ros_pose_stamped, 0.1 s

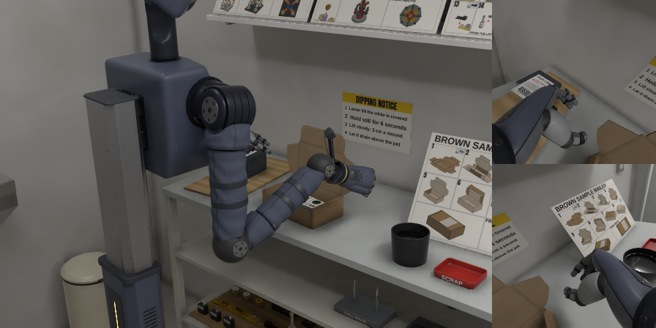R 507 -248 155, 59 54 -61, 67 -75 -2, 12, tips 16 28 125, 15 66 125, 7 44 74, -10 40 66, -21 39 60. L 513 169 155, 65 -48 -59, -55 -83 7, 55, tips 15 -11 125, 24 -81 126, 7 -82 126, -10 -40 66, -21 -39 59. Base. Camera -806 -1396 878, 58 73 -36, 77 -63 -4
right_pose: {position: {x: 0.5068, y: -0.2480, z: 0.1552}, orientation: {x: -0.839, y: -0.317, z: -0.411, w: 0.164}}
right_gripper: {position: 0.0124}
right_thumb: {thumb_x: 0.0156, thumb_y: 0.0275, thumb_z: 0.1249}
right_index: {index_x: 0.0154, index_y: 0.0663, index_z: 0.1255}
right_middle: {middle_x: 0.0067, middle_y: 0.0436, middle_z: 0.0741}
right_ring: {ring_x: -0.0099, ring_y: 0.0402, ring_z: 0.0662}
right_little: {little_x: -0.0214, little_y: 0.0395, little_z: 0.0599}
left_pose: {position: {x: 0.5126, y: 0.1694, z: 0.1547}, orientation: {x: 0.857, y: -0.241, z: 0.425, w: 0.162}}
left_gripper: {position: 0.0555}
left_thumb: {thumb_x: 0.0148, thumb_y: -0.0113, thumb_z: 0.1246}
left_index: {index_x: 0.0238, index_y: -0.0812, index_z: 0.1256}
left_middle: {middle_x: 0.0066, middle_y: -0.0822, middle_z: 0.1257}
left_ring: {ring_x: -0.0098, ring_y: -0.0399, ring_z: 0.0659}
left_little: {little_x: -0.0209, little_y: -0.0395, little_z: 0.0594}
base: {forward: 0.0000, left: 0.0000, turn_left: 0.000}

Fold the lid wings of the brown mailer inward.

right_pose: {position: {x: 0.5202, y: -0.2432, z: 0.1556}, orientation: {x: -0.850, y: -0.259, z: -0.425, w: 0.170}}
right_gripper: {position: 0.0129}
right_thumb: {thumb_x: 0.0155, thumb_y: 0.0275, thumb_z: 0.1249}
right_index: {index_x: 0.0153, index_y: 0.0662, index_z: 0.1254}
right_little: {little_x: -0.0212, little_y: 0.0395, little_z: 0.0600}
left_pose: {position: {x: 0.5130, y: 0.1687, z: 0.1549}, orientation: {x: 0.858, y: -0.241, z: 0.425, w: 0.161}}
left_gripper: {position: 0.0558}
left_thumb: {thumb_x: 0.0148, thumb_y: -0.0114, thumb_z: 0.1246}
left_index: {index_x: 0.0238, index_y: -0.0814, index_z: 0.1256}
left_middle: {middle_x: 0.0066, middle_y: -0.0823, middle_z: 0.1256}
left_little: {little_x: -0.0206, little_y: -0.0395, little_z: 0.0595}
